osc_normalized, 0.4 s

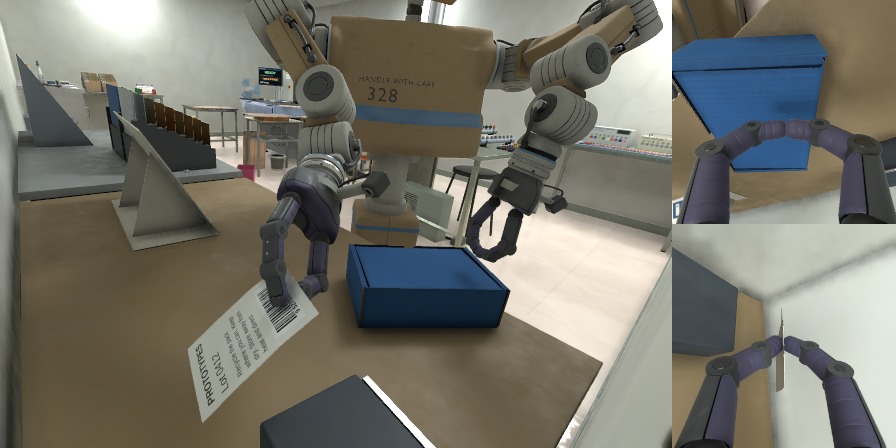R 718 -215 188, 92 -12 -37, 26 -51 82, 0, tips 0 -8 146, 0 6 147. L 472 68 114, 2 -29 -96, 100 8 0, 0, tips 0 8 130, 0 -5 130. Base. Camera 959 -188 352, -93 4 -38, 1 100 8

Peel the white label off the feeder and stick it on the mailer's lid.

[-0.001, 0.012, 0.003, 0.000, 0.000, 0.000, 1.00, 0.000, 0.000, 0.000, 0.000, 0.000, 0.000, -0.001, 0.012, 0.001, 0.000, 0.000, 0.000, 1.00, 0.000, 0.006, 0.001, 0.000, 0.000, 0.000, 0.000, 0.000, 0.001]
